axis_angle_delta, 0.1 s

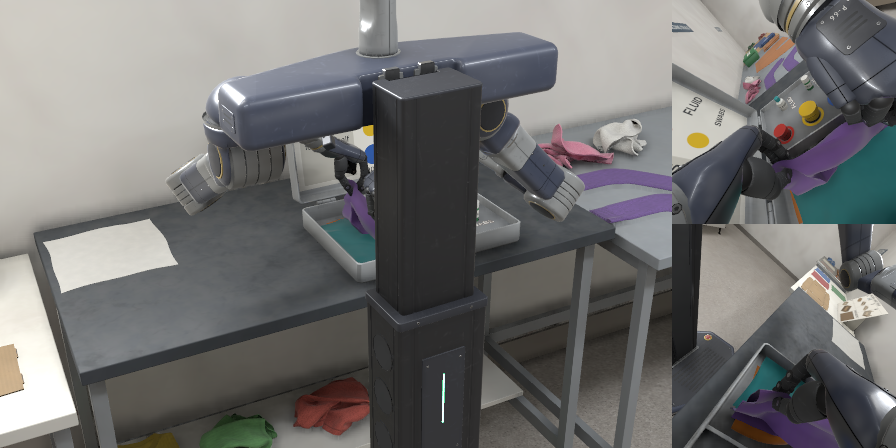R 305 -163 95, 0 -5 -100, -1 100 -5, 0, tips 16 37 125, 24 48 125, 8 49 127, -10 43 56, -22 42 51. L 465 -161 103, 0 -5 -100, -1 100 -5, 0, tips 15 -45 122, 23 -56 125, 6 -58 123, -11 -43 56, -22 -42 51. Base. Camera -1145 629 924, 81 -38 -45, -44 -90 -3

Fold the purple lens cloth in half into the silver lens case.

right position: 0.1 0.9 -0.5; rotation: -0.96 -0.16 0.24 2.1; gripper: 0.0; thumb: 0.2 2.3 -0.9; index: -0.3 -1.0 -0.5; middle: -0.4 -1.2 -0.7; ring: 0.0 0.0 0.0; little: 0.0 0.0 0.0
left position: 0.0 1.0 -0.7; rotation: -0.99 -0.17 0.00 2.0; gripper: 0.1; thumb: 0.2 -1.0 -0.4; index: -0.1 0.8 -0.3; middle: 0.0 0.3 -0.1; ring: 0.0 0.0 0.0; little: 0.1 0.0 0.0
base: 0.0 0.0 0.0
